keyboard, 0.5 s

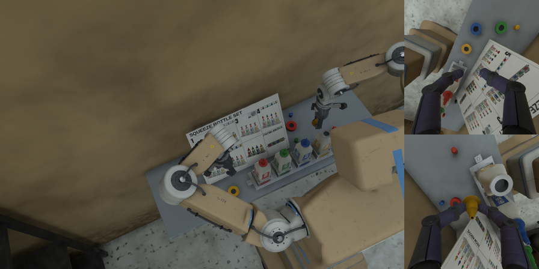R 313 1307 676, -1 100 1, -11 1 -99, 18, tips 0 -17 146, 0 17 147. L -76 1226 452, 0 100 0, -80 0 59, 28, tips 0 22 146, 0 -22 146. Base. Camera 2286, -11 89 44, 99 13 0

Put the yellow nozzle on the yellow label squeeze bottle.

R> d29 r25 s45 x15
